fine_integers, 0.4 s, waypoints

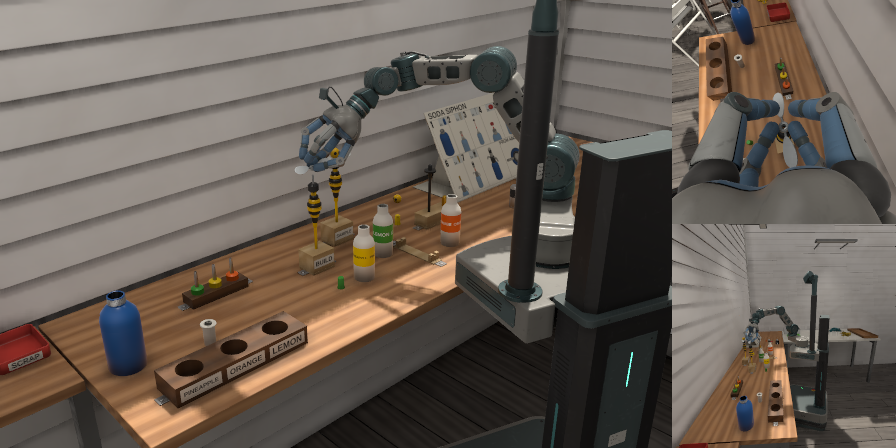R 445 429 300, -7 76 -65, 74 -39 -54, 24, tips 0 -21 156, 21 0 156, 0 21 157, -23 0 157. Base. Camera -1090 977 859, 85 -34 -41, -38 -92 -3
44546,42900,30017,-20847,-9718,-3648,2356,0,-2132,15621,2130,0,15622,0,2124,15660,-2323,0,15668,0,0,0

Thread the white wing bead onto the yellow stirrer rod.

44534,43044,29625,-20772,-9847,-3588,2246,0,-2138,15619,2156,0,15620,0,2041,15619,-2185,0,15587,24,0,-4
